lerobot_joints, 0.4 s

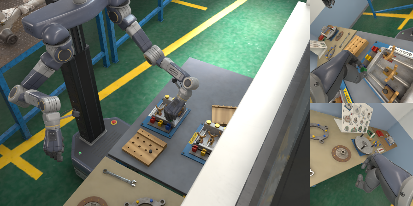R joints 107 53 -78 111 34 -83 39, 356 -521 221, 0 0 -100, 67 -75 0, 10, tips 18 29 106, 18 65 108, 6 43 74, -10 40 66, -21 39 59. L joints 3 50 -26 38 56 -89 -96, 541 53 71, 0 1 -100, 30 95 1, 5, tips 19 -33 124, 16 -61 126, 6 -45 63, -10 -42 56, -22 -42 51. Torso joints 621. Base. Camera 1179 -912 1358, -43 56 -71, 80 60 -2
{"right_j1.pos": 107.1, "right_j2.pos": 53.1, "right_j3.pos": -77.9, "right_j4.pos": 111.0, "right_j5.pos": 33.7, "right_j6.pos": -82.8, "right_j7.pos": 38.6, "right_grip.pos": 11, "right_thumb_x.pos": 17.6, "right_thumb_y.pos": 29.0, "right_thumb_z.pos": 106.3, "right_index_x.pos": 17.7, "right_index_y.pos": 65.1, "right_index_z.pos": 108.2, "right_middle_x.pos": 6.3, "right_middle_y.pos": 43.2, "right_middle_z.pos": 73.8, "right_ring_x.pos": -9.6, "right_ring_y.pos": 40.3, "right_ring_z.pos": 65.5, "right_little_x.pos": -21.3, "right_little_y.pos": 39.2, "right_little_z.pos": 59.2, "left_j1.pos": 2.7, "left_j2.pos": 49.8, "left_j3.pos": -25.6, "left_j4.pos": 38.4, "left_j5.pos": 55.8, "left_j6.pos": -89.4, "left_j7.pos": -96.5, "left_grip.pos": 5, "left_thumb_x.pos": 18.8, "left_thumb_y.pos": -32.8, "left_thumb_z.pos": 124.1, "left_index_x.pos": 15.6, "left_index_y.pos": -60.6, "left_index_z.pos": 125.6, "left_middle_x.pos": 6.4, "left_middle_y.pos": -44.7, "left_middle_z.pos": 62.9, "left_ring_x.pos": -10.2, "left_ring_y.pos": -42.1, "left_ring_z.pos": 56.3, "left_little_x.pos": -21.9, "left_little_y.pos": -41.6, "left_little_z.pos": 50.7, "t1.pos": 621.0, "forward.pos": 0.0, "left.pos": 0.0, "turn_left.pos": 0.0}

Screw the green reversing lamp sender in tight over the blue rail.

{"right_j1.pos": 107.2, "right_j2.pos": 53.1, "right_j3.pos": -77.9, "right_j4.pos": 111.0, "right_j5.pos": 33.8, "right_j6.pos": -82.8, "right_j7.pos": 38.5, "right_grip.pos": 11, "right_thumb_x.pos": 17.6, "right_thumb_y.pos": 29.1, "right_thumb_z.pos": 106.3, "right_index_x.pos": 17.8, "right_index_y.pos": 65.0, "right_index_z.pos": 108.1, "right_middle_x.pos": 6.2, "right_middle_y.pos": 43.4, "right_middle_z.pos": 73.4, "right_ring_x.pos": -9.6, "right_ring_y.pos": 40.4, "right_ring_z.pos": 65.5, "right_little_x.pos": -20.6, "right_little_y.pos": 38.8, "right_little_z.pos": 59.3, "left_j1.pos": 1.3, "left_j2.pos": 52.7, "left_j3.pos": -26.1, "left_j4.pos": 33.5, "left_j5.pos": 56.9, "left_j6.pos": -91.3, "left_j7.pos": -102.6, "left_grip.pos": 0, "left_thumb_x.pos": 18.8, "left_thumb_y.pos": -66.8, "left_thumb_z.pos": 107.1, "left_index_x.pos": 23.2, "left_index_y.pos": -25.9, "left_index_z.pos": 107.1, "left_middle_x.pos": 6.4, "left_middle_y.pos": -44.7, "left_middle_z.pos": 62.7, "left_ring_x.pos": -10.2, "left_ring_y.pos": -43.1, "left_ring_z.pos": 55.3, "left_little_x.pos": -21.5, "left_little_y.pos": -41.6, "left_little_z.pos": 50.5, "t1.pos": 621.1, "forward.pos": 0.1, "left.pos": -0.1, "turn_left.pos": 0.0}
